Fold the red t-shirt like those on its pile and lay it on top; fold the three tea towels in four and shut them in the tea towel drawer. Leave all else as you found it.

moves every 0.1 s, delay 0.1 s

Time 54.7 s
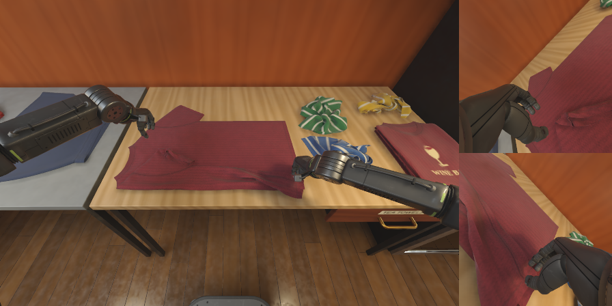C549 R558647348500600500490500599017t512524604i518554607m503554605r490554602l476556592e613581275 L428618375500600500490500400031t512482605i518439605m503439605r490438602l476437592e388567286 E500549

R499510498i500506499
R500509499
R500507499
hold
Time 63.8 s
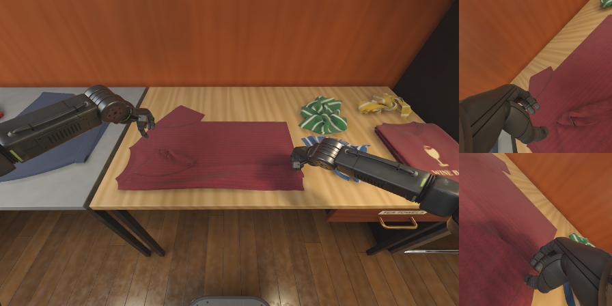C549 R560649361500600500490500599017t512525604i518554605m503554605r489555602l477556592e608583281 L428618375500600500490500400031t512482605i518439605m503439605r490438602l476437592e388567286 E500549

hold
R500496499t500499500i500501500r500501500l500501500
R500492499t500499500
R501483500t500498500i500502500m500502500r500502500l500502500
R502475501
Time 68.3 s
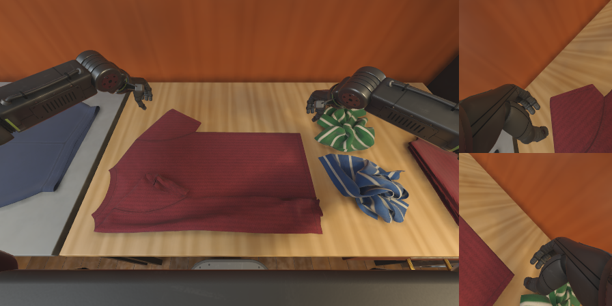C556 R566618364500600500490500599024t512521604i518558605m503558605r489558602l477560592e614568280 L428615376500600500490500400031t512482605i518439605m503439605r490438602l476437592e388564288 E500556

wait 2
R500500499 L501500500
R499501499t500499500l500501500 L501501502
R499504500 L503504506500499500500
R499506501500501500500i500501500m500501500r500501500l500501500 L504507510t500501500i500499500m500499500r500499500l500499500
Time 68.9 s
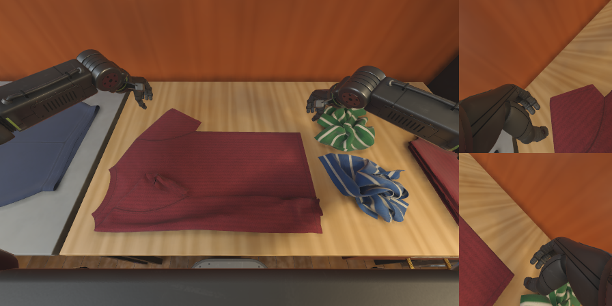C556 R566618364500600500490500599024t512521604i518558605m503558605r489558602l477560592e614568280 L429616376500600500490500401031t512482605i518439605m503439605r490438602l476437592e388564288 E500556

R498509502 L505510514500498500500
R498511503500502500500t501498500i500502500m500502500r500502500l500501500 L507513518500498500500
R497514504500502500500r500501500 L508516521500497500500
R497517504500503500500t500498500i500502500m500502500r500502500l500502500 L509519524501497500500t501501500
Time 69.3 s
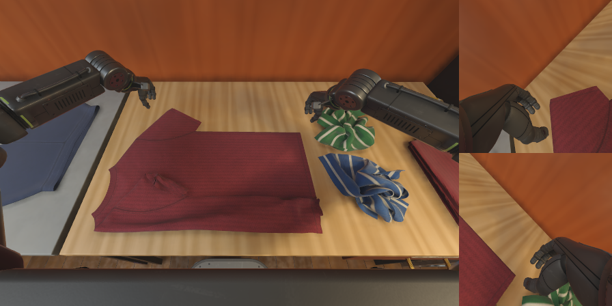C556 R565621365500600500491500600026t512520604i518559606m503559605r489559602l477561592e613570281 L430619381500600500492500400032t512483605i518438605m503438605r490438602l476436592e392566291 E500556

R497519505500503500500 L510523527501496500500
R496522505500503500500t500498500i500502500m500502500r500502500l500503500 L510525528501495500500i500499500m500499500r500499500l500499500
R496524505500503500500l500502500 L510527528501495500500t500501500
R496526504500504500500t500497500i500502500m500502500r500502500l500502500 L510528526500495501500
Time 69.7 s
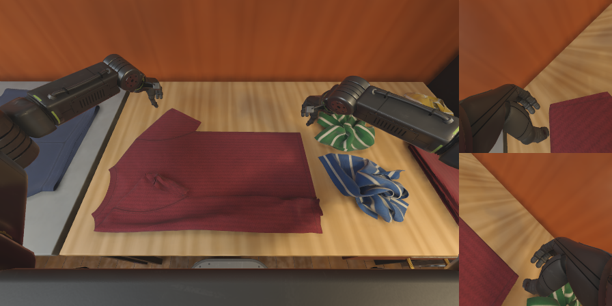C556 R565627367500600500494500600030t513518604i518561606m503561605r489561602l477563592e611572282 L433626389501600500496500400033t513484605i518438605m503437605r490437602l476436592e401570298 E500556

R497526504500504500500t500498500 L509528523501495501500
R497526504500504500500t500498500i500502500m500502500r500502500l500502500 L507528520501495501500
R498526503501503500500 L506528516501495500500
R498525502 L504527512
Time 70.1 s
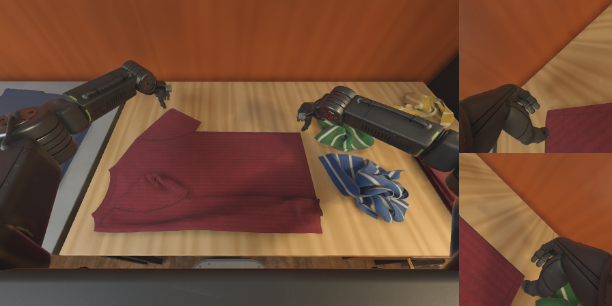C556 R563635368500600500498500600034t512516604i518563606m503563605r489563602l477565592e608576284 L436635397500600500501500400035t513484605i518437605m503437605r490437602l476435592e413575304 E500556

R498523502501502500500 L503525508
R499521501 L502522506
R499518501 L501519504
R499516500500500500500e494505504 L501516502500499501500
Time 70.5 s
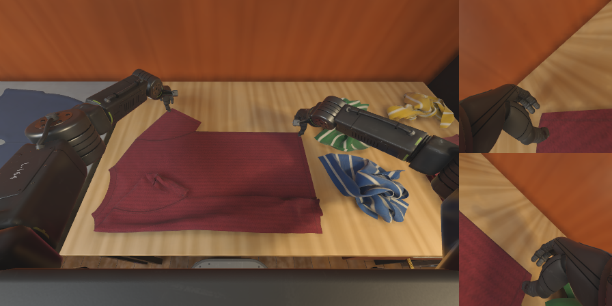C556 R563643369500600500500500600036t512515604i518564606m503564605r489564602l477566592e605580285 L437643401501600500504500400035t513484605i518437605m503437605r490437602l476435592e423579307 E500556

R499513500 L501513500
R500510500 L501509499
R499507499 L500506498
R499504499 L500504498
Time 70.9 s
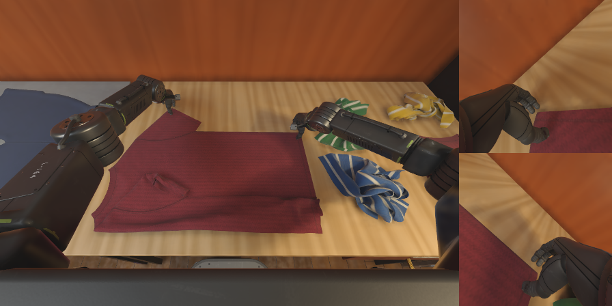C556 R563648370500600500500500600036t512515604i518564606m503564605r489564602l477566592e604582286 L437648403500600500505500400035t513484605i518437605m503437605r490437602l476435592e430581308 E500556

L500502497
hold
hold
R500499499
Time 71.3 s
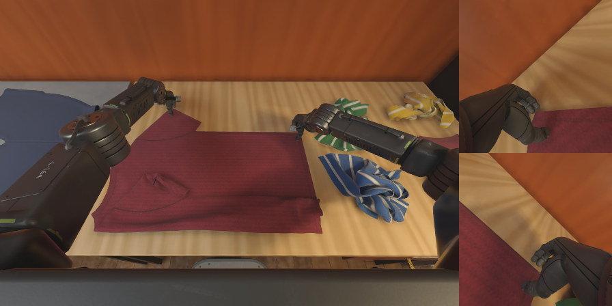C556 R563649370500600500500500600036t512515604i518564606m503564605r489564602l477566592e603582286 L437649403500600500505500400035t513484605i518437605m503437605r490437602l476435592e433582308 E500556

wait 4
R500501499 L500500497
R499502499 L500501497
R499503499 L500502497
R499503499 L500502497
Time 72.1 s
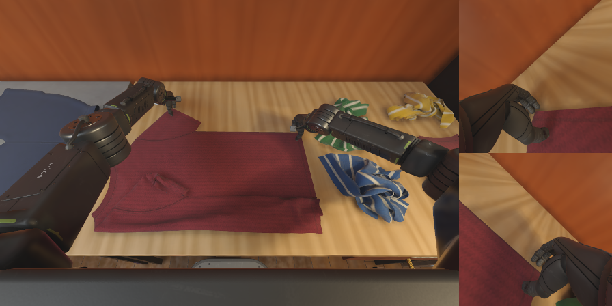C556 R563650370500600500500500600036t512515604i518564606m503564605r489564602l477566592e603582286 L437650403500600500505500400035t513484605i518437605m503437605r490437602l476435592e433582308 E500556

R500503499 L500503497
R500503499 Lt500501500
hold
hold
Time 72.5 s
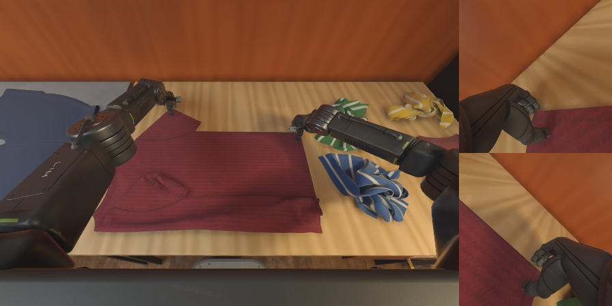C556 R563650370500600500500500600036t512516604i518564606m503564605r489564602l477566592e603583287 L437650403500600500505500400034t513484604i518437605m503437605r490437602l476435592e436582309 E500556

hold
hold
Rt501503500i500497500m500499500r500495500l500495500 Lt501495500i499503500m500502500r500504500l500504500
Rt501516497i499491498m500495499r500494500l500494500 Lt502480495i499510498m500506498r500506500l500506500
Rt501504500i500497500m500498500r500497500l500497500 Lt504467488i499517496m500510497
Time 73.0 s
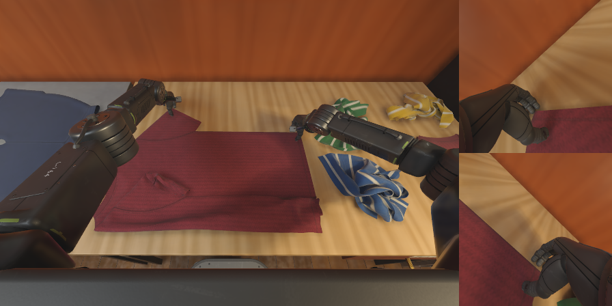C556 R563650370500600500500500600035t512516604i518563606m503564605r489563602l477565592e603583287 L437650403500600500505500400034t512484604i518438605m503437605r490437602l476436592e437582310 E500556

Rt502517496i500492498m500495498r500496500l500496500 Lt503469487i500516495m500510497r500504500l501504500
Rt503527489i500485495m501491497r500496500l500496500 Lt502481491i500512496m500508498r500505500l501505500
R500502499t505534483i499480493m501488496r500496500l500496500 Lt500495499i500507499m500504500r500506500l500506500
Rt502520490i499488496m500492498r500496500l500496500 L500501498t499501502i500504500m500501501
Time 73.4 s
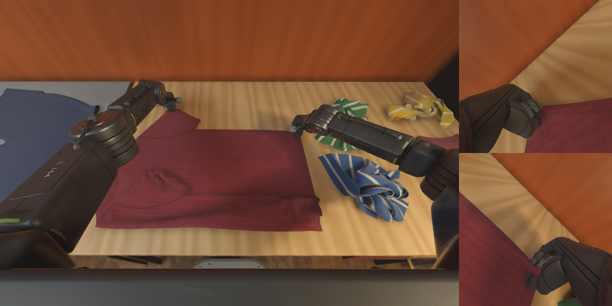C556 R563651370500600500500500600009t514533600i518552603m503557603r489557602l476559592e603583287 L437651403500600500505500400000t515460597i518449603m503448602r490444602l477442592e437582309 E500556

R499500499t501508497i500492498m500496500r500495500l500495500 Lt499504503i500503500r500504500l500504500
R500502499t500501501i500495500m500498501 Lt499506503i500501500m500500501r500503500l500503500
Rt500498502i500496500m500499501r500496500l501497500 Lt499507504i500500501r500503500l500503500
Rt500496502i500498500r500497500l501497500 Lt499507503i500499501m500499501
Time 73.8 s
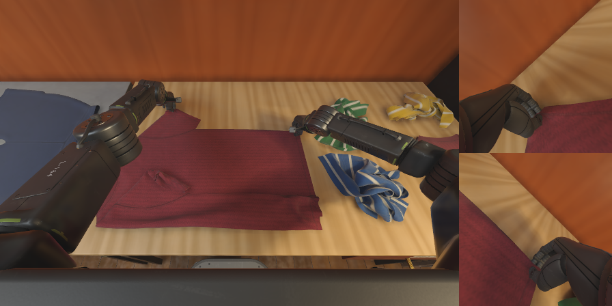C556 R563651370500600500500500600001t514538600i517551604m504553604r489552602l476553592e603583287 L437651403500600500505500400001t514463600i518450604m503449603r490450602l477448592e439582310 E500556

Rt500496502i500499500r500497500l500497500 Li500498501
Rt500496502r500499500l500498500 Lt499506502m500499501
R499503499t499493503i500502501m500501501r500503500l500503500 Lt499508502i500496501m500498501r500497500l500497500
Rt499489503i500505501m500503501r500507500l500507500 L499502497t499511503i500494501m500496501r500493500l500493500
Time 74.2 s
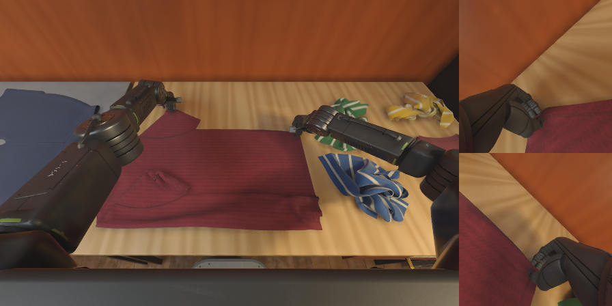C556 R563651370500600501500499600004t514535602i517550604m504552604r489549602l477550592e603583287 L437650403500600500505500400004t513466602i517450604m503448604r490451602l477450592e439582310 E500556

Rt499488503i500506501m500504501r500507500l500507500 Lt499511503i500494501r500492500
R500503499t499487503i500506501m500504501l500505500 L499502497t499511503i500495501m500496501r500495500l500495500
Rt499486503i501505501m500503501 Lt500512502i500496501m500497501
Rt500496501i501500500m499500500r500496500l500496500 Lt500507502i500501501m500501501r500502500l500501500
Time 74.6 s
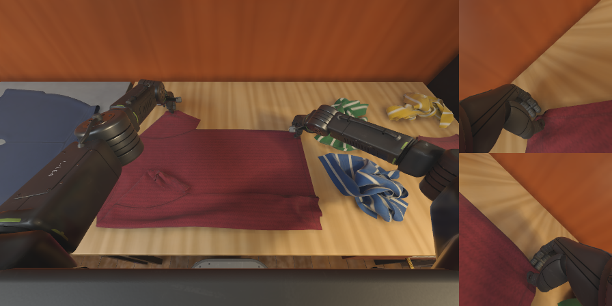C556 R563650371500600500500500600013t513530603i517555605m504556605r489556602l477558592e603583287 L437650403500600500505500400013t513471603i517444605m503445605r489444602l477443592e440582310 E500556

R500503498t501506499i500494499m500497499r500494500l500494500 L500502497t500507502i500502500m500502500
Rt502516495i499489497m500494498 Li500503500
R500502499t503524489i499486495m501492497 Lm500502499
Rt504529482i499483493m501490496l500499500 Lt500502501r500504500l500505500
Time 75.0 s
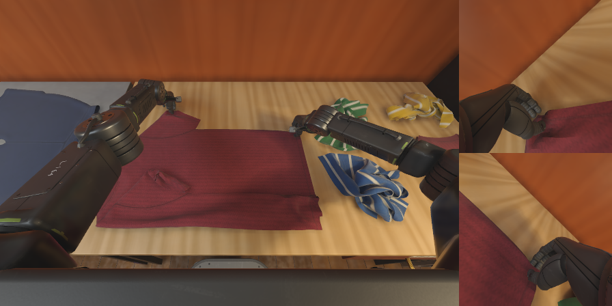C556 R563651370500600500500500600002t514536601i517550604m503552604r489551602l477552592e603583287 L437650403500600500505500400014t512473604i517446606m503446605r490446602l477444592e439582310 E500556

R500502500r500499500l500499500 Lt501491498i500506498m500503499r500506500l500507500
Rt504526484 Lt500500501i500502500m500502501r500502500l500502500
Rt504524486i501485494m500492497r500498500l500498500 Lt501492497i500506498m500502499r500504500l501503500
Rt503520490i501487496m499493498r500498500 Lt502482492i500511496m500505498r500504500l501503500
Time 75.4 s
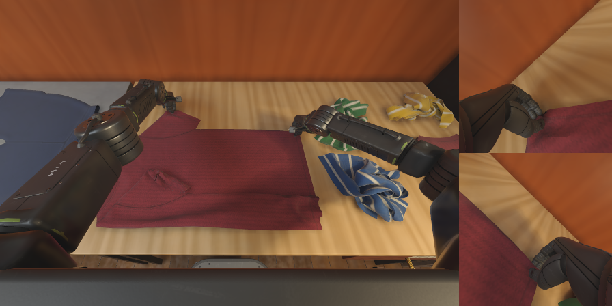C556 R563651370500600500500500600001t513537601i516550604m504552604r489549602l477551592e603583287 L437650403500600500505500400008t513469604i517450605m503448605r489450602l476449592e440582310 E500556

Rt502515493i501490497m499494499r500498500l500498500 Lt503479490i499512495m500506497
R500503499t504525485i500484493m500490496r500498500 Lt504474485i499515493m500508497
Rt504527483i500482492m501490496l500498500 L499501498t506471481i499519491m501508497
Rt504526485i500483493 L499502497t506471481r500501500l500501500
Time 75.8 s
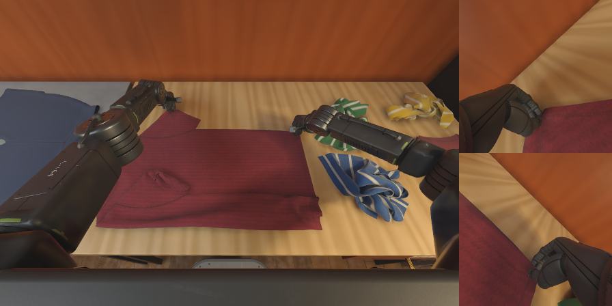C556 R563651371500600501500499600001t513537602i517550604m503551604r489547602l476549592e603583287 L437650403500600500505500400000t512462601i517453604m503454603r490454602l477452592e440582310 E500556

R500502499t504524486i499484494 Lt505473483i499519491r500502500l500502500
R499502499t505530480i498480491m500488495r500499500 Lt506470480i499521490m500508497l500503500
R499503499t504532478i497479490 L499502498t506470479i499522489m500509496r500502500
Rm500488495 L500501498t506476483i498518491m500509496r500502500
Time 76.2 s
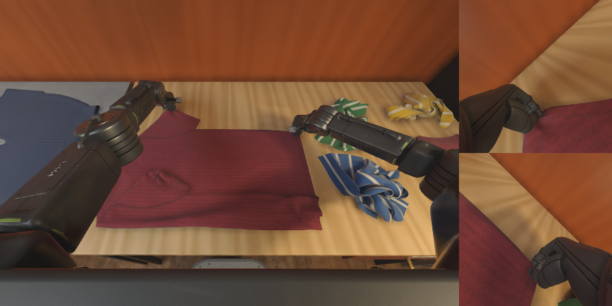C556 R563650370500600501500499600000t513537602i516550604m503551605r489546602l476548592e603583287 L437651403500600500505500400000t512454598i518458603m504455603r490456603l477454592e440582310 E500556

Rt507533477i501478490m501488495r500499500l500499500 Ll500502500
R500500500500500500500 L500499498i498516491r500502500
Rr500499500 Li498517491m501509496
Ri499477489m500487494r500499500
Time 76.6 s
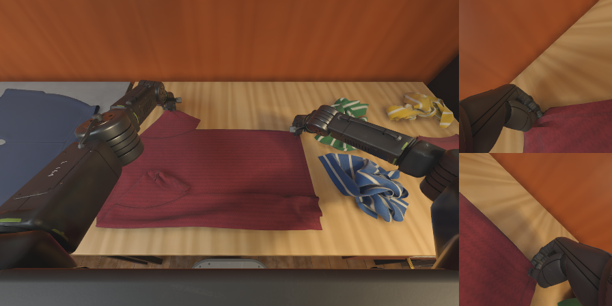C556 R563650370500600501500499600000t513537602i517550605m504551605r489546602l476547592e603583287 L437651403500600500505500400000t512451597i518459603m503455603r489458603l477456592e440582310 E500556

R499500499l501499500 Lm501509496
Rt506534476r500499500 Lr500501500l500501500
Rm500486494 Lt506479484
hold
R499499499 L500497497i498517490m500509495e489501498
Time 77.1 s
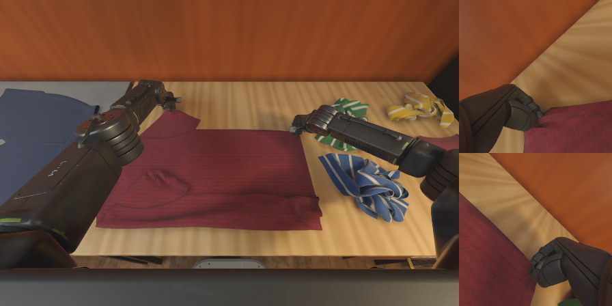C556 R563650370500600501500499600000t514537602i518550605m502550605r489545603l477546592e603583286 L437651403500600500505500400000t512451597i518460603m504456604r489459603l477457592e440582309 E500556

R500497498r500499500l500499500 L500495496e476501497
R500494498 L500492495
R500491497i498476488 L499488494
R499489497 L499486493t507481485m502508496
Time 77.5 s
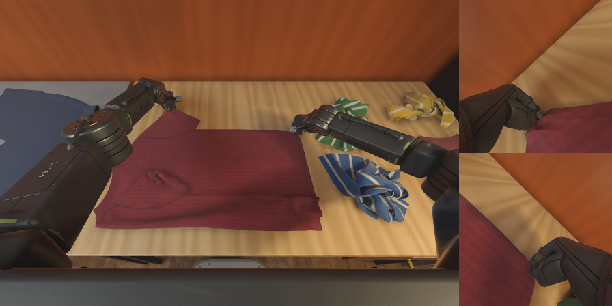C556 R563649370500600500500500600000t514539602i519550605m502547604r489544603l477545592e603583286 L437649403499600500505500400000t511449596i518461602m502457603r489459603l477458592e434582308 E500556

R500489497 L499485493i498516491
R500490498 L500487493
R500492498 L500489494
hold
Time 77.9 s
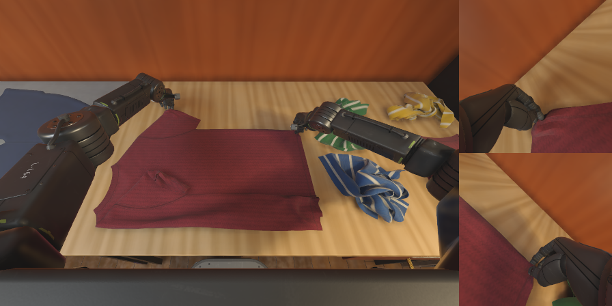C556 R563646369500600500500500600000t514539602i518550605m502547604r489544603l477545592e605582285 L437645401500600500505500400000t512449596i518462602m504457603r489459603l477458592e425580307 E500556

Rt505533476
R500498499
hold
R500499499i498475488r500499500
Lt505484487i498514492r500499500l500499500
Lt503490494i499509495m499505498
Rm502489495l500499500 Lt501497500i500505497m499503500
